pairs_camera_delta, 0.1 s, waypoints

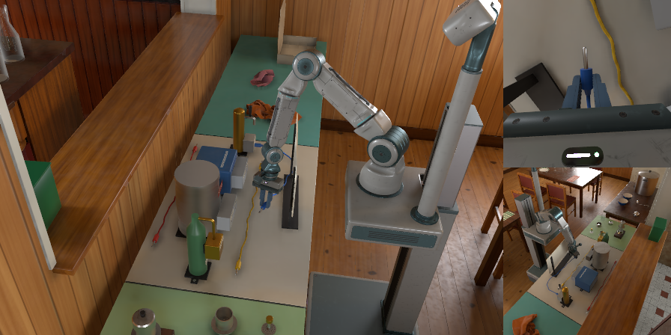R 53 142 1882, -11 88 46, -89 -29 36, 16. Base. Camera 2045, 3 -80 -60

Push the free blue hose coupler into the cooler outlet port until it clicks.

position x=-13 y=-65 z=+63 rotation rx=+1.9 ry=+25.0 rz=+13.7 grip=-16 | base forward=+0 left=+0 turn_left=+0.0
